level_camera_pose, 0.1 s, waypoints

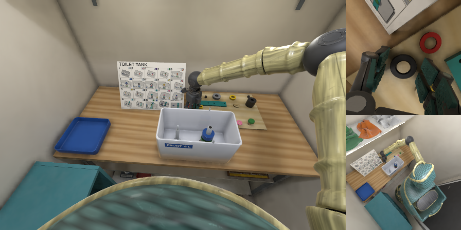R 124 673 632, 1 100 0, 80 -1 59, 57. Base. Camera 704, 0 75 66, 100 0 0
R531668408501600500580499559057 B500500500

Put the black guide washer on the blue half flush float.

R531668408501600500581499558031
